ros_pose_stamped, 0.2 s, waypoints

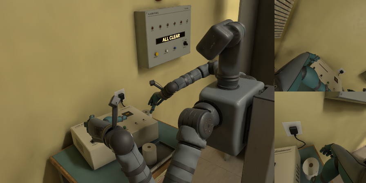R 547 -114 99, 36 36 -86, 72 -69 1, 86, tips 15 -3 124, 21 98 125, 4 97 125, -12 98 122, -27 94 107. L 312 348 321, 55 -79 -28, -81 -58 4, 96, tips 15 12 123, 21 -106 124, 4 -106 125, -13 -107 122, -28 -104 102. Camera -258 718 696, 68 -62 -39, -69 -71 -8
right_pose: {position: {x: 0.5473, y: -0.1137, z: 0.0990}, orientation: {x: -0.888, y: -0.378, z: -0.243, w: 0.099}}
right_gripper: {position: 0.0858}
right_thumb: {thumb_x: 0.0149, thumb_y: -0.0033, thumb_z: 0.1240}
right_index: {index_x: 0.0209, index_y: 0.0975, index_z: 0.1252}
right_middle: {middle_x: 0.0041, middle_y: 0.0974, middle_z: 0.1249}
right_ring: {ring_x: -0.0124, ring_y: 0.0978, ring_z: 0.1218}
right_little: {little_x: -0.0269, little_y: 0.0943, little_z: 0.1072}
left_pose: {position: {x: 0.3123, y: 0.3479, z: 0.3209}, orientation: {x: 0.716, y: -0.356, z: 0.526, w: 0.290}}
left_gripper: {position: 0.0960}
left_thumb: {thumb_x: 0.0150, thumb_y: 0.0120, thumb_z: 0.1231}
left_index: {index_x: 0.0211, index_y: -0.1056, index_z: 0.1242}
left_middle: {middle_x: 0.0040, middle_y: -0.1062, middle_z: 0.1253}
left_ring: {ring_x: -0.0126, ring_y: -0.1069, ring_z: 0.1215}
left_little: {little_x: -0.0281, little_y: -0.1044, little_z: 0.1022}

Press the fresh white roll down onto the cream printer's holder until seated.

right_pose: {position: {x: 0.5507, y: -0.1000, z: 0.0776}, orientation: {x: -0.888, y: -0.376, z: -0.242, w: 0.103}}
right_gripper: {position: 0.0745}
right_thumb: {thumb_x: 0.0149, thumb_y: 0.0037, thumb_z: 0.1239}
right_index: {index_x: 0.0210, index_y: 0.0915, index_z: 0.1252}
right_middle: {middle_x: 0.0041, middle_y: 0.0914, middle_z: 0.1248}
right_ring: {ring_x: -0.0124, ring_y: 0.0938, ring_z: 0.1218}
right_little: {little_x: -0.0279, little_y: 0.0883, little_z: 0.1092}
left_pose: {position: {x: 0.3127, y: 0.3479, z: 0.3208}, orientation: {x: 0.716, y: -0.356, z: 0.526, w: 0.289}}
